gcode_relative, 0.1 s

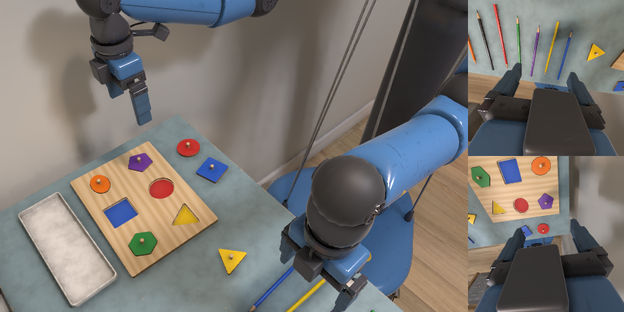R 583 -260 964, 0 0 -100, 0 -100 0, 94. L 559 208 917, 0 0 -100, 0 -100 0, 94. Camera 810 312 1477, -43 -49 -76, -75 66 0

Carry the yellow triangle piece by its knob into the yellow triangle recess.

T1 G91 G1 X0.1 Y-0.5 Z-9.2
T2 G91 G1 X-0.6 Y0.7 Z-8.4
